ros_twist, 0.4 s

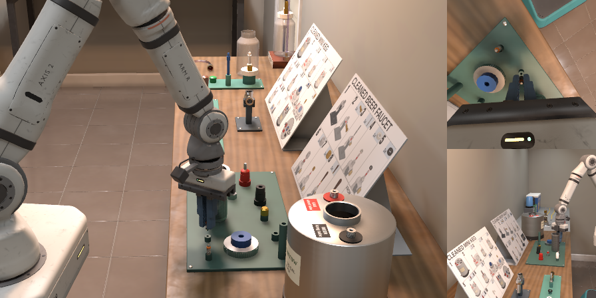R 402 253 856, 1 1 -100, -91 42 -1, 8. Camera 546 -947 1556, -8 91 -40, 100 10 1

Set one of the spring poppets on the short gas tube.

twist: {linear: {x: 0.006, y: -0.004, z: 0.021}, angular: {x: 0.00, y: 0.00, z: 0.00}}
gripper: {position: 0.007}
